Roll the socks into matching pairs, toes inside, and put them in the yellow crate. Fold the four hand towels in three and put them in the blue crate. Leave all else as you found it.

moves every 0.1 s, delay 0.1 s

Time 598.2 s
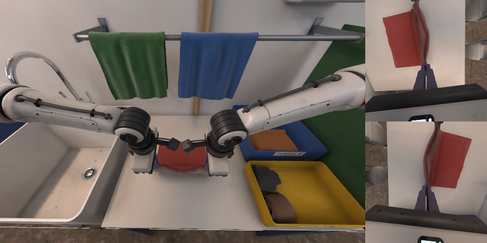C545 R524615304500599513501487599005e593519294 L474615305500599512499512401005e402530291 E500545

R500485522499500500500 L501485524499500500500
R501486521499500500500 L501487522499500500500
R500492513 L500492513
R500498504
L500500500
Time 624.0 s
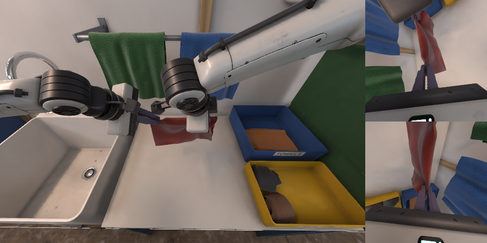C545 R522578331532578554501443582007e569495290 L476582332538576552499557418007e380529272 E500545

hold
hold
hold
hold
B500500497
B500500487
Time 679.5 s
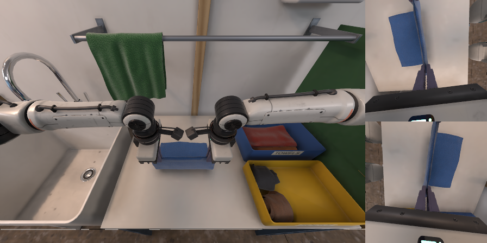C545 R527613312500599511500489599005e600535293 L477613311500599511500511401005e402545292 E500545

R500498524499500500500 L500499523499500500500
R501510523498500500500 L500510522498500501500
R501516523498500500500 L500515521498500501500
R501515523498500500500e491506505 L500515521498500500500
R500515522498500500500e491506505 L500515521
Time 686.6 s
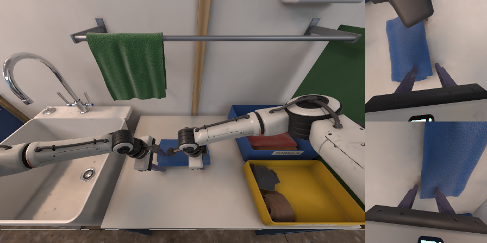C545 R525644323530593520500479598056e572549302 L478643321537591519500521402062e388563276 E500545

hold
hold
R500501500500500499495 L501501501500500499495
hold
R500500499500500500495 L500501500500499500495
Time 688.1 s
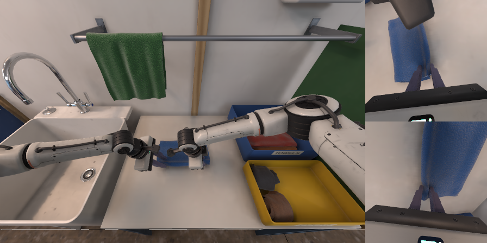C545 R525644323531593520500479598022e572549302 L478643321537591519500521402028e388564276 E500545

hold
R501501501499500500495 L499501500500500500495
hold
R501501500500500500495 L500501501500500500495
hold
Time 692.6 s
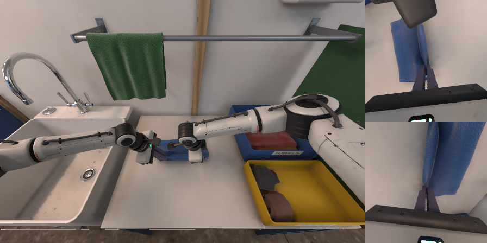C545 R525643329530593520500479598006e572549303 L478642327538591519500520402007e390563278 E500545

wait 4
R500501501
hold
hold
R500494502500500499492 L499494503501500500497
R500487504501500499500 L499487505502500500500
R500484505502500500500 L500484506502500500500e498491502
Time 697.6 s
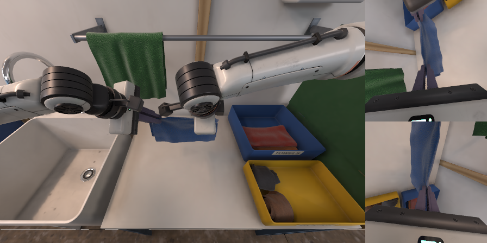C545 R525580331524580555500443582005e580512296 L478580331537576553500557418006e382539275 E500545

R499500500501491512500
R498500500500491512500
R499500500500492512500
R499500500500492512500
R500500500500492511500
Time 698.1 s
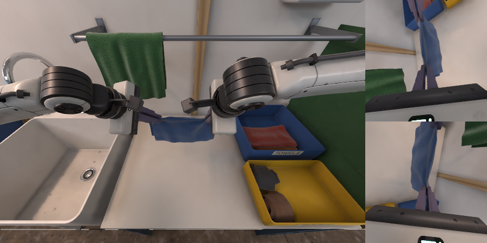C545 R524580331496582557500443582005e599517290 L478580331537576553500557418006e382539275 E500545

R500499500501495507500
hold
hold
R500500500500500500500
hold
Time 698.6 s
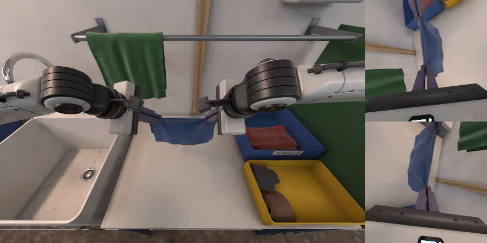C545 R524580331486581557500442582005e608521286 L478580331537576553500557418006e382539275 E500545

hold
hold
hold
R500500500
hold
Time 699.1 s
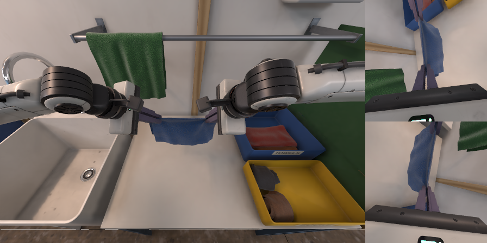C545 R524580331486581557500442582005e608521286 L478580331537576553500557418006e382539275 E500545

hold
hold
hold
hold
hold
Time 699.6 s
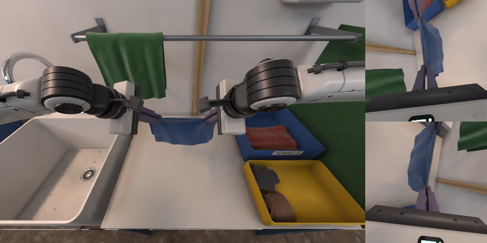C545 R524580331486581557500443582005e608521286 L478580331537576553500557418006e382539275 E500545

hold
hold
hold
hold
hold
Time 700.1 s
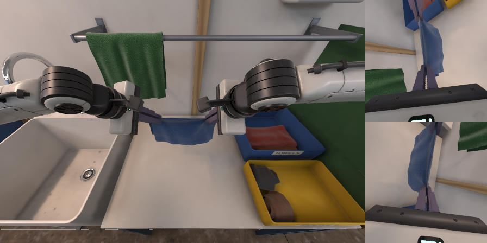C545 R524580331486581557500443582005e608521286 L478580331537576553500557418006e382539275 E500545

hold
hold
hold
hold
B500500494
B500500481
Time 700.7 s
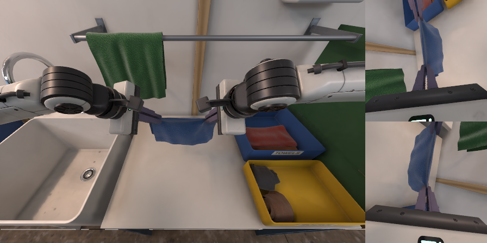C545 R524580331486581557500442582005e608521286 L478580331537576553500557418006e382539275 E500545

L501500500 B500500467
R502500500 B500500454
L501500500 B500500443
B500500435
B500500431
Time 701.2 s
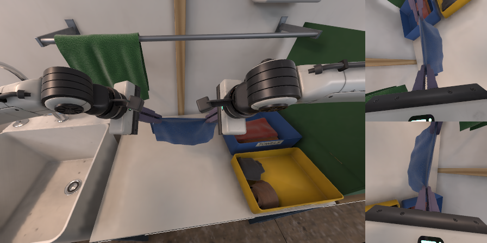C545 R524580331486581557500442582005e608521286 L479580331537576553501557418006e382539275 E500545

B500500430
B500500433
B500500440
B500500449
R500500500499501500500 B500500461
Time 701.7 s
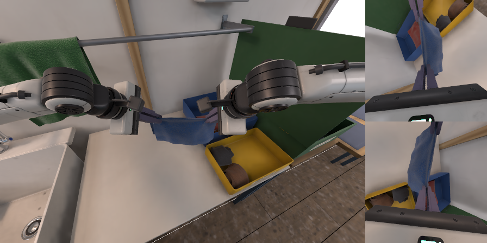C545 R524580331486581557500442582005e608521285 L479580331537576554501557418006e382540275 E500545

B500500475
R499499500 B500500489
R498499500 L498500500
hold
hold
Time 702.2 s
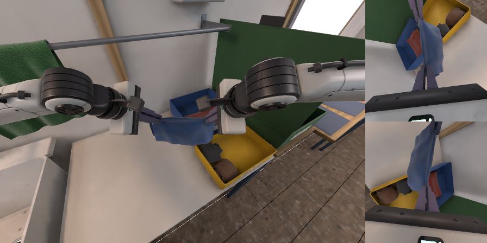C545 R524580331486581556500443582005e608521286 L478580331537576554501558418006e382540275 E500545

hold
hold
hold
hold
hold
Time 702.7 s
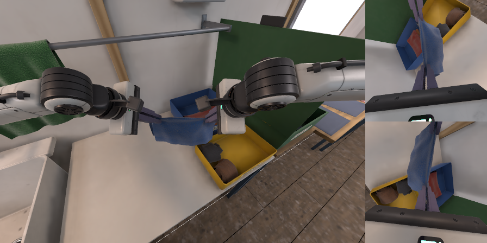C545 R524580331486581556500443582005e608521286 L478580331537576554501558418006e382540275 E500545

hold
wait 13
R506500513501500497500 L506500509501498500500
R512499526502500493500 L512499518502495500500
R515499531503500492500 L515499521502494501500
R514498530504500493500 L514499520503495501500
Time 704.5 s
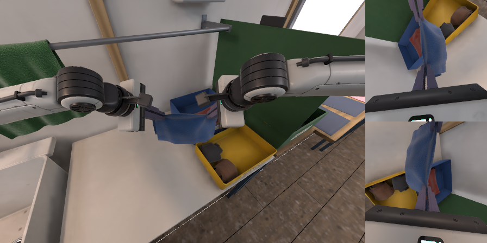C545 R527580339492581558496442581005e607521286 L482580337534575557505559419006e385540279 E500545

R514498529504500493500 L514498519503495500500
R513499529504500493500 L514499520503494500500
R513499530505500493500e493498504 L514499521503494501500
R514499530505500493500e493498504 L514499520503494501500
R513498530505500493500e494499504 L514498520504494500500
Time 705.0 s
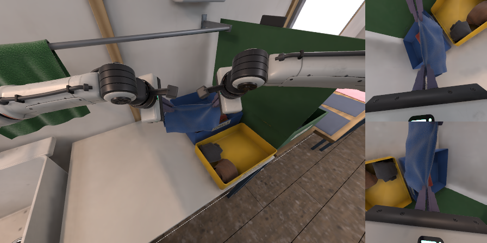C545 R535579356502577564487437577005e604520288 L489580348527573563513563423006e397540289 E500545

R513499529505500493500 L514498520504494500500
R513498529505500493500 L515499520503494500500
R513498530505500494500 L515499520503494501500
R513499530504498497500 L514500522503495501500
R512501530503496499500 L514501523503495500500
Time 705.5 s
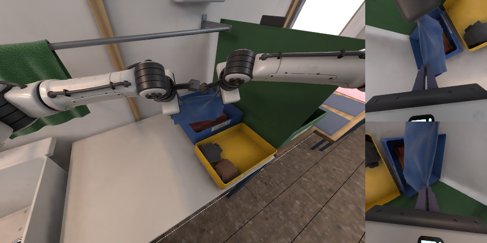C545 R542578372511571569480433572005e600521291 L498579359518569570520567428006e411540296 E500545

R512501531503495500500 L514501522503495500500
R512501530503495501500e504503498 L514501522503495501500e525498506
R512501530503495501500 L514501523503495501500e525498506
R512500530504495501500 L515501523503495500500e526501505
R511501530503495501500 L514502523503495500500e529501505
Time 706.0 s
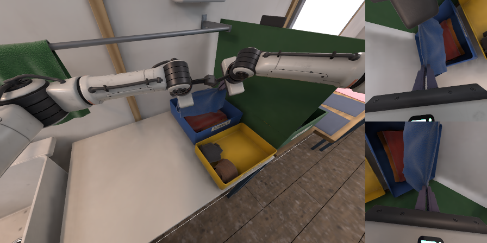C545 R548579390504568573474430567005e601524291 L505580373511567574525570433006e425540301 E500545

R511501530503494501500 L514502523503495501500e528501503
R511501530503494501500 L514500523503495501500e529499502
R510501529503495501500 L513502522503495500500
R503510525503497501500 L506510520503496500500
R496517521504499501500 L498517518503498501500
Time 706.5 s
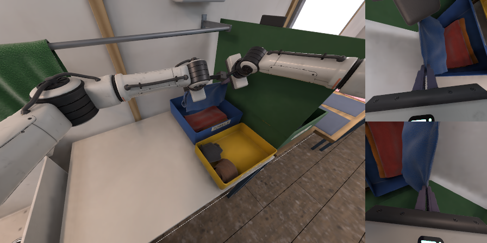C545 R554580406496565576470427561005e599528293 L513581385503564577530573439006e441540303 E500545

R492520518504499501500 L493521517503500501500
R493520517503499501500 L493520517503500501500
R493520518503499501500 L494521517503499501500
R493520518503500501500 L495520517504499501500
R493520518503500501500 L494520516
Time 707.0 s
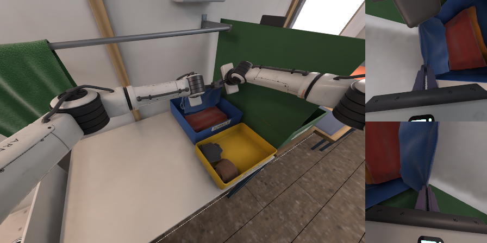C545 R550592417493561579470423557005e591537298 L509593395500560580529577443006e445546302 E500545

R494520516503499501500 L494520515503500501500
R497518508 L497518508501500500500
R501515500499500499500 L501515500499500499500
R503514497498500498500 L502514496498500498500
R502515495497500498500 L502515495497499498500
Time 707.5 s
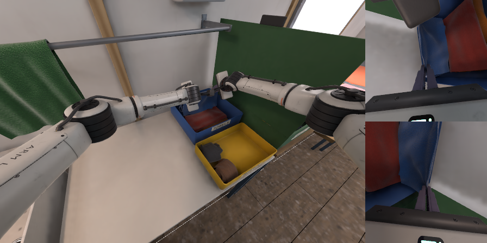C545 R549602421493560579470423556005e583544300 L508603399500559580529577443006e448552301 E500545

R503515493496500498500 L503515493496499498500
R505514491495500497500 L505514491495500497500
R504514493494499497500 L504514493495500497500
R502514497494499497500 L502513496495500497500
R500509499 L501508498
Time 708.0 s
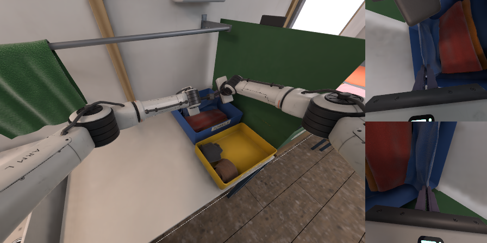C545 R551610418496568574467430563005e582546301 L510611396503566575533570437006e449555300 E500545

R500502499499500499500 L500502499498499499500e501497500
R500499499 L500500500e501495500
L500499500500500499500
hold
hold
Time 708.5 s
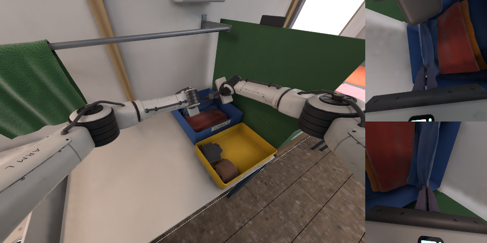C545 R551612418496569572466431564005e580547301 L510613396503568574534568436006e449555300 E500545

hold
hold
hold
R499501500
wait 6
R499492501501500500500 L499493502501500501500
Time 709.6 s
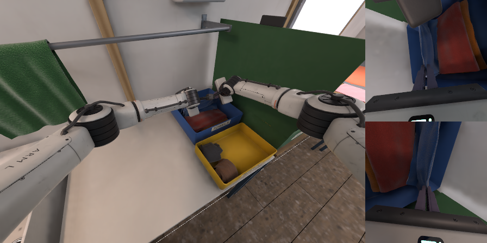C545 R551612418496569572466431564005e580547301 L510613396503568574534568436006e449555300 E500545

R498484503503500501500e505491499 L498485504503500502500
R498482504505500502500e507490499 L498482504504499502500
R498483504505500503500e507491499 L497482504505499502500
R498483504504500502500e506494498 L498482505505500502500
R497483506505499502500e505497498 L497484506505500502500
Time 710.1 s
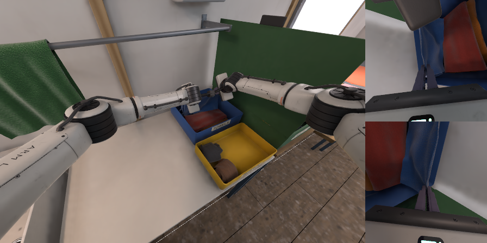C545 R549604419494564577469426559005e583544301 L509605397501562578532574441006e448552301 E500545

R495490511506500503500e497503500 L494491511506500503500
R492498517507500504500e486510504 L491498517507500504500
R489503520508500504500e479514505 L490502519507500504500
R491504518507500503500 L491504517507500503500
R496509509503500500500 L496510508502500501500
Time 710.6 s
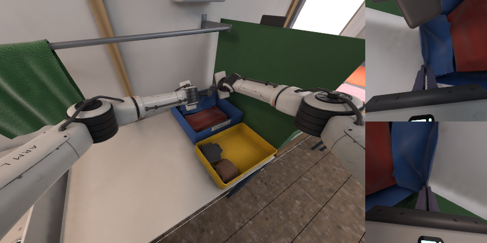C545 R545601427490554583473418550005e578546301 L505602405497553585527582449006e450552301 E500545

R501515498498500498500 L502515497497500498500
R505513492495500498500 L505512491496500497500
R507508489495500498500 L506508489496500498500
R507505488495500497500 L506505488495500498500
R506505488495500497500 L506505487494500497500
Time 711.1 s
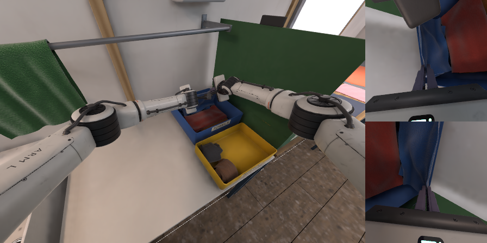C545 R547607425492559580471422555005e576549302 L506608403499558582529578445006e450555300 E500545

R506504489495500497500 L505505489495499497500
R505504489495500497500 L506505490495500497500
R505505489494500497500 L506504490494500497500
R505505490495499498500 L504504491494500497500
R503503494497500499500 L503503494
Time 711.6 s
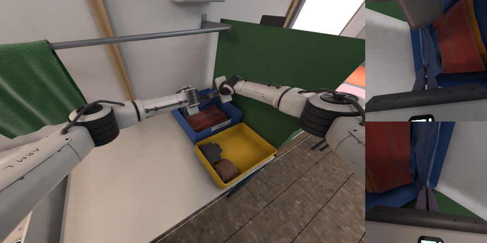C545 R550609419496566575467429562005e580546301 L509610397502566575533571438006e449555300 E500545

R501501498498500499500
hold
hold
hold
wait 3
R500492500500500500500 L499491501500500500500
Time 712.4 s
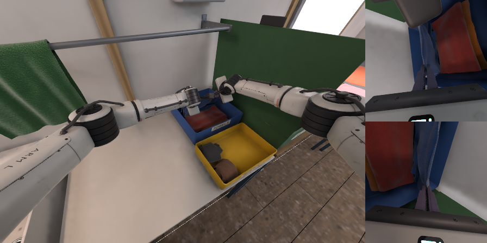C545 R550610418496568573466430563005e581546301 L510611396503567575534570437006e449555300 E500545

R500483501501500501500 L499483501501500501500
R500479501502500501500 L499480501501500501500
R499481501502500501500 L500480501502500501500
R499481501502500501500e505487499 L499481501502499501500
R500480500 L500481500502500501500e498489502
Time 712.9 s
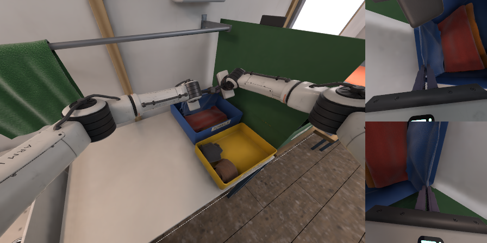C545 R550601418495566575467428561005e584543300 L509602396502565576532572439006e448551301 E500545

R502478492500501500500 L501478493e492485502
R502476483 L502475485499501499500
R504474479499501500500 L502474482499501499500
R504474479499502499500 L503474482499501500500
R504474480 L503475482499501500500
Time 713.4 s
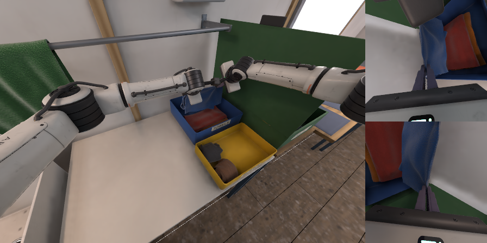C545 R552587411496565576469427561005e592533297 L510588390503564577532572439006e443544302 E500545

R504476481499501500500 L503476483499501500500
R503486488 L501486490499501500500
R501496496 L500495497
hold
hold
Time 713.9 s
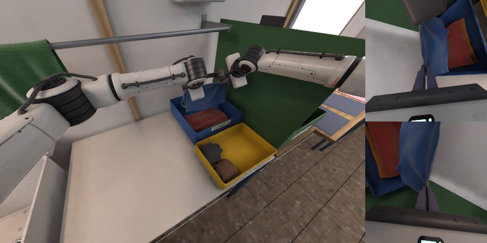C545 R553579405497566575469428562005e599528293 L511580384504565576531572438006e440540302 E500545

hold
hold
hold
hold
hold
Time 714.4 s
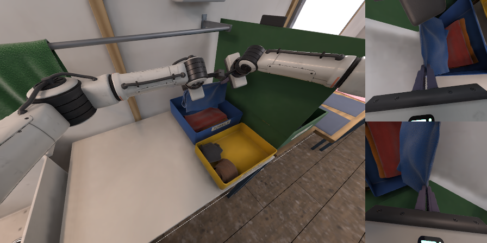C545 R553579405497566575469428562005e599528293 L511580385504565576531572438006e440540302 E500545

hold
hold
hold
hold
hold
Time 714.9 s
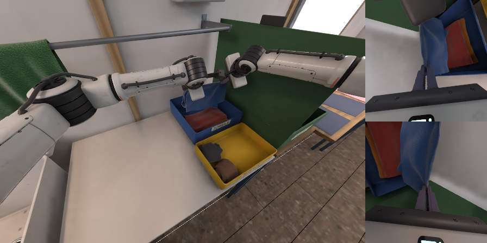C545 R553579405497566575469428562005e599528293 L511580385504565576531572438006e440540303 E500545

hold
hold
hold
hold
hold
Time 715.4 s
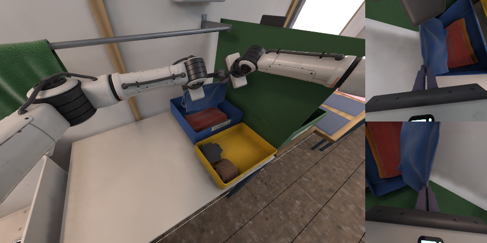C545 R553579405497566575469428562005e599528293 L511580385504565576531572438006e440540302 E500545

R485493491 L487493490499499500500
R471486482499499499500 L473486479499498499500
R466482478498498499500 L466482475499498499500
R465484478498498499500e492486501 L466484475498498500500e466489494
R463491478e486486504 L463490476498498500500e462492491
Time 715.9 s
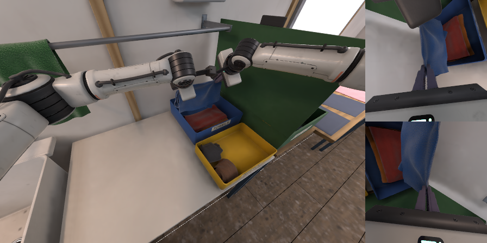C545 R541573397496566575468429562005e597524294 L500574376503565576532571438006e429538302 E500545

R458497477499499500500 L458497477e457497488
R455501477 L454500477
R455500477499500499500 L454501477
R456500477 L455501477498500500500
R456500477e470493508 L455500476
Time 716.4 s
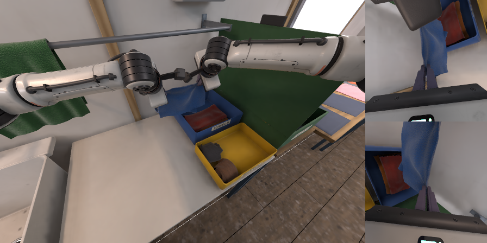C545 R517571384496567574467429562005e587519297 L477572362503566575533571437006e405536294 E500545

R455501477e468493507 L454500476498499499500
R457503478498500499500e467497506 L455503478
R461513484e468505506 L460513484
R465523491499499500500e470511506 L465523491
R468528494e471513505 L468528494
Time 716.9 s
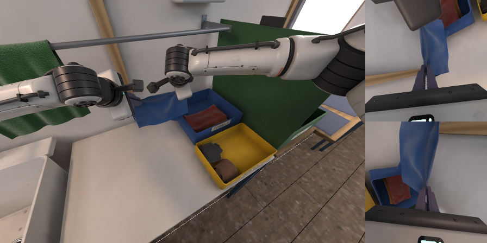C545 R494576373497569573466431564005e569519301 L453577351503567575534569437006e383539277 E500545

R469528494e470516504 L468528494
R468528494e468516502 L467528493
R469529495 L469528494
R479531499 L479532499
R489534504 L489535504
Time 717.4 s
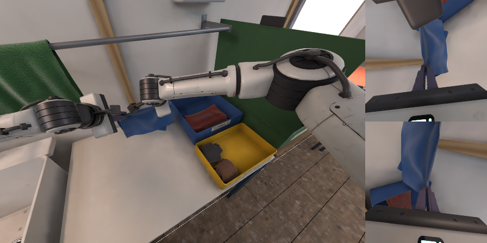C545 R477592370496568573466431563005e551527302 L436592348503567574534569437006e372544259 E500545

R494536508 L493536507
R495535506 L495534506
R499529498498500499500 L499529498497500498500
R504522491495500497500 L504522491495500497500
R507519489494500497500e499503500 L506519488494500497500
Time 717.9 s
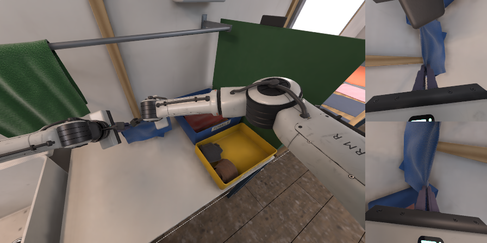C545 R474610371497570571465432565005e545539302 L434611349504569573535567435006e371550257 E500545

R506519488493500497500 L507520488493500497500e500500502
R505520489491500495500 L506521490491500496500
R505521491490500495500 L505520491490500495500
R505519490491500496500 L505519489491500495500
R507516487493500496500 L506516487492500496500
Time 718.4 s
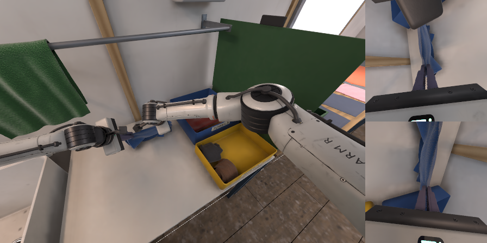C545 R477620366502579562461444573005e543543301 L437620344509577563539556427006e372551258 E500545

R507514486493500496500 L507514486493500496500
R508514487493500496500 L507514487493500496500
R507514487493500496500 L506514487493500496500
R507514487493500496500 L507514486493500496500
R507514485492501496500 L507514485492500496500
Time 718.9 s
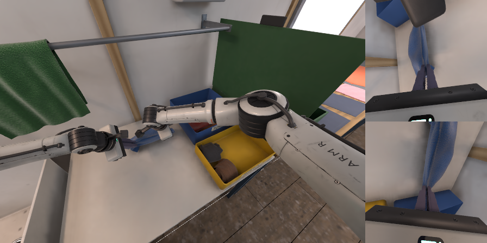C545 R481629358509586550457458580005e543546301 L441630336515584551543541420006e372552258 E500545

R508515484492501496500 L508514485492500496500
R508515484492500496500 L509515484492500496500
R509514485492500496500 L509515484492500496500
R509514484492500496500 L508514484492500496500
R507514485493500496500 L507513485493500497500
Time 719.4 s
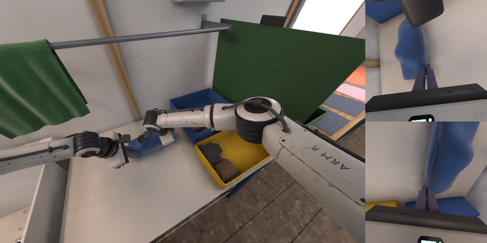C545 R486637350515592537455474585005e542550300 L445638328522590539546526415006e373554259 E500545

R505508491496500497500 L504508491496500498500
L502503497
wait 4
L500500499
L500501499
hold
hold
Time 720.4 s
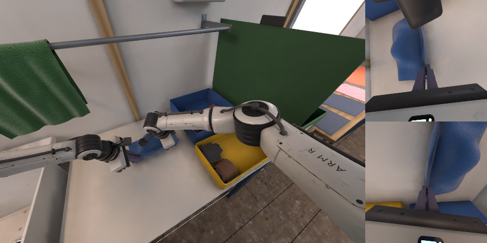C545 R488640346518593532454479586005e542552300 L447641324524591535546521414006e373555259 E500545

hold
L501500497500500500534
L502499495
L502498494
L502498494
L502496494
